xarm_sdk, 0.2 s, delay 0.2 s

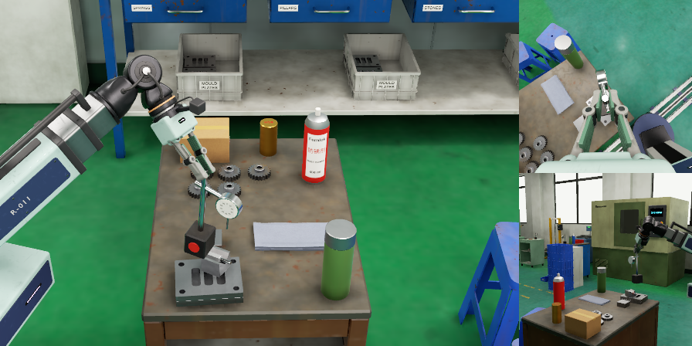R 448 359 337, 61 -19 -77, -29 -96 0, 12. Base. Camera 912 -866 1263, -22 78 -58, 96 28 1
arm.set_servo_cartesian([448.3, 359.3, 337.1, 179.9, -39.8, -17.0])
arm.set_gripper_position(103)
base.move(0.0, 0.0, 0.0)

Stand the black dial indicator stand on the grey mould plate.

arm.set_servo_cartesian([447.8, 337.1, 277.8, 179.9, -39.8, -19.1])
arm.set_gripper_position(1)
base.move(0.0, -0.2, 0.0)
